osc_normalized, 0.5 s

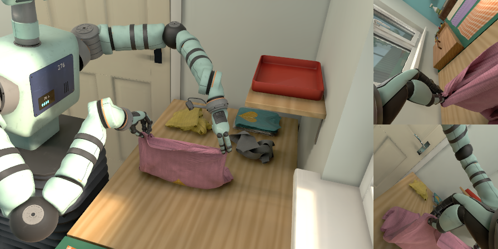R 356 57 187, 17 28 -95, 25 92 31, 1, tips 13 35 103, 17 48 105, 3 48 104. L 614 59 188, 26 1 -96, -42 90 -10, 0, tips 12 -31 106, 18 -42 105, 3 -41 106. Base. Camera 719 -689 723, -24 82 -52, 95 30 2

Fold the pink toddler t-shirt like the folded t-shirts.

[-0.002, -0.374, -0.337, 0.008, -0.001, 0.002, 1.00, 0.000, 0.000, 0.000, 0.000, 0.000, 0.000, 0.000, 0.000, 0.000, -0.004, -0.371, -0.341, 0.051, -0.007, 0.000, 1.00, 0.000, 0.000, 0.000, 0.000, 0.000, 0.000, 0.000, 0.000, 0.000, 0.000, 0.000, 0.000]
